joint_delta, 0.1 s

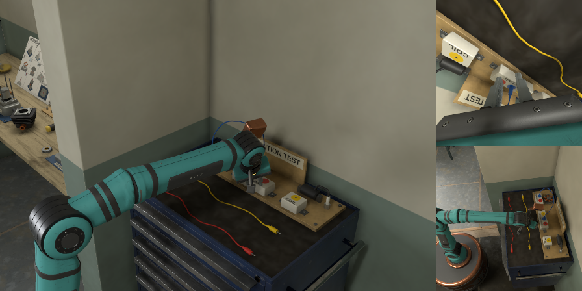R joints 11 5 87 18 64 -69, 798 -81 99, 46 19 -87, -74 62 -26, 26. Camera -224 -867 991, 63 59 -50, 69 -73 1

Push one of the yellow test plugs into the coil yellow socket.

R500515467415584452500
